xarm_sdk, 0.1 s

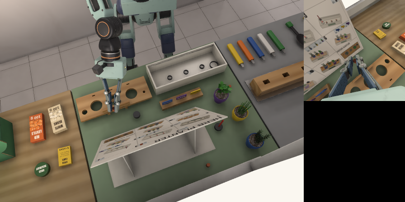R 630 -159 142, 62 -14 -77, -20 -98 1, 12. Base. Camera 970 -10 891, -42 -1 -91, 11 99 -5
arm.set_servo_cartesian([629.8, -158.5, 141.9, 179.0, -39.7, -11.2])
arm.set_gripper_position(76)
base.move(0.0, 0.0, 0.0)

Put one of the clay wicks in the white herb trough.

arm.set_servo_cartesian([599.3, -112.5, 145.9, 179.0, -39.7, -14.7])
arm.set_gripper_position(43)
